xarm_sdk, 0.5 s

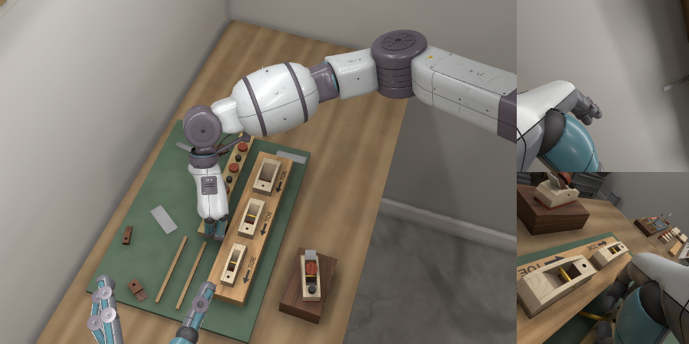R 697 -110 29, 3 0 -100, -46 89 -1, 5, tips 24 40 134, 27 76 136, 9 54 93. L 610 221 427, 33 -93 17, -94 -34 1, 119, tips 22 14 152, 30 -130 154, 6 -130 154. Base. Camera 369 444 1130, 22 -54 -81, -92 -38 1
right.set_servo_cartesian([697.3, -110.4, 29.3, -179.1, 1.8, -152.6])
right.set_gripper_position(33)
right.move_thumb(24.2, 40.0, 133.7)
right.move_index(26.8, 75.9, 135.7)
right.move_middle(8.9, 54.0, 92.7)
left.set_servo_cartesian([610.2, 221.3, 427.3, 2.1, -80.1, 107.7])
left.set_gripper_position(850)
left.move_thumb(21.5, 13.7, 151.9)
left.move_index(29.9, -129.6, 153.6)
left.move_middle(5.8, -130.1, 154.5)
base.move(0.0, 0.0, 0.0)

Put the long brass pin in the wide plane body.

right.set_servo_cartesian([697.8, -110.6, 28.5, -179.1, 1.8, -152.6])
right.set_gripper_position(0)
right.move_thumb(24.2, 46.0, 133.7)
right.move_index(27.8, 70.3, 135.7)
right.move_middle(8.9, 54.0, 92.8)
left.set_servo_cartesian([610.1, 221.1, 427.4, 2.1, -80.1, 107.7])
base.move(-0.1, -0.1, 0.0)
